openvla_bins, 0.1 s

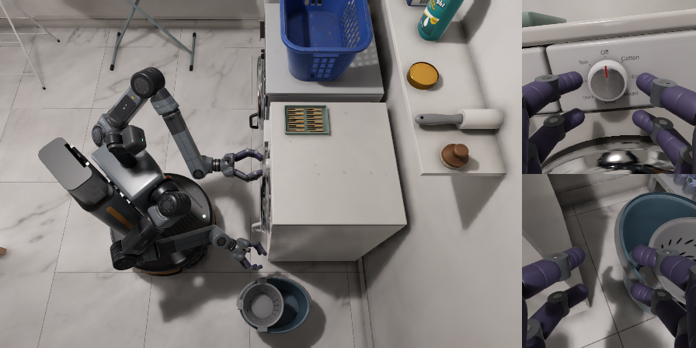R -9 438 1812, 72 49 49, -33 86 -38, 47, tips 22 -33 176, 22 33 176, -22 33 176, -22 -33 176. L -9 -40 1631, 100 0 1, 0 96 -29, 54, tips 22 37 176, 22 -37 176, -22 -37 176, -22 37 176. Camera 2243, 1 -40 -91

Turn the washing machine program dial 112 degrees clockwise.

128 128 128 128 128 128 80 128 128 128 128 128 128 128 128 128 128 128 128 136 127 127 128 129 128 91 128 128 128 128 128 128 128 128 128 128 128 128
